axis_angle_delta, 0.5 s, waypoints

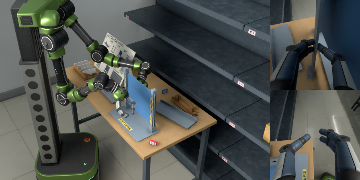R 484 -509 289, 38 -66 -65, -87 -50 0, 23, tips 0 -21 145, 12 19 147, -12 19 147. L 610 -188 128, 25 -76 -60, -97 -23 -11, 2, tips 0 11 146, 12 -8 147, -12 -8 147. Base. Camera 431 -1922 1421, 5 82 -57, 100 -6 0

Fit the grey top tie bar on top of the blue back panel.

right position: 0.1 0.0 0.0; gripper: 2.3; thumb: 0.0 0.0 0.0; index: 0.0 0.0 0.0; middle: 0.0 0.0 0.0
left position: 0.4 0.6 1.0; rotation: -0.30 -0.69 -0.66 0.2; gripper: 0.0; thumb: 0.0 -2.8 -1.7; index: 0.0 2.4 -1.3; middle: 0.0 2.2 -1.3
base: 0.0 0.0 0.0
